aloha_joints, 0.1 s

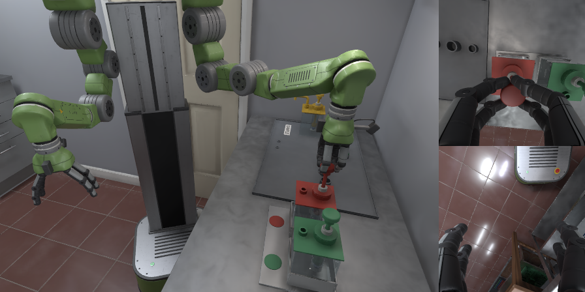R joints 13 -39 71 86 106 163 3, 373 -266 956, 0 0 -100, 0 100 0, 126, tips 18 -74 147, 18 74 147, -18 74 147, -18 -74 147. L joints 29 16 72 23 123 144 -110, 532 447 1043, 0 0 -100, 91 -41 0, 1, tips 22 6 143, 18 -11 144, -18 -14 145, -18 17 145. Torso joints 766. Base. Camera 1026 46 1454, -84 18 -52, 21 98 -1
[0.506, 0.284, 1.250, 0.400, 2.152, 2.507, -1.921, 0.00, 0.022, 0.006, 0.143, 0.018, -0.011, 0.144, -0.018, -0.014, 0.145, -0.018, 0.017, 0.145, 0.232, -0.682, 1.234, 1.506, 1.856, 2.851, 0.053, 1.00, 0.018, -0.074, 0.147, 0.018, 0.074, 0.147, -0.018, 0.074, 0.147, -0.018, -0.074, 0.147, 0.766, 0.000, 0.000, 0.000]

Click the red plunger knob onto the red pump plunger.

[0.507, 0.254, 1.204, 0.457, 2.192, 2.455, -1.881, 0.00, 0.019, -0.013, 0.131, 0.018, 0.021, 0.124, -0.018, 0.021, 0.123, -0.018, -0.020, 0.123, 0.233, -0.682, 1.233, 1.508, 1.857, 2.850, 0.053, 1.00, 0.018, -0.074, 0.147, 0.018, 0.074, 0.147, -0.018, 0.074, 0.147, -0.018, -0.074, 0.147, 0.766, 0.000, 0.000, 0.000]
